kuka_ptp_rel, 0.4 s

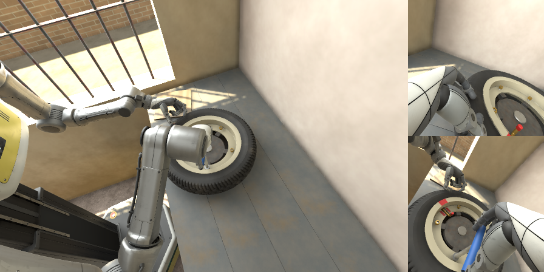R joints 23 24 -29 119 44 -85 -8, 549 -91 205, 0 0 -100, 50 86 0, 88, tips 10 -5 134, 25 90 137, 6 109 135, -11 97 131. L joints -7 18 -19 111 23 -36 57, 547 166 107, 27 -76 -59, -94 -34 0, 18, tips 16 -27 122, 18 -75 123, 7 -47 80, -11 -44 71. Torso joints 887. Base. Camera 481 -449 768, 15 58 -80, 91 -40 -12

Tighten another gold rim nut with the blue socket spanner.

R: PTP_REL {A1 1.71, A2 0.57, A3 1.05, A4 2.36, A5 1.61, A6 -2.84, A7 2.20}
R: GRIP(73.0)
L: PTP_REL {A1 -0.06, A2 0.01, A3 0.00, A4 0.06, A5 -0.01, A6 0.02, A7 -0.01}
L: GRIP(21.6)
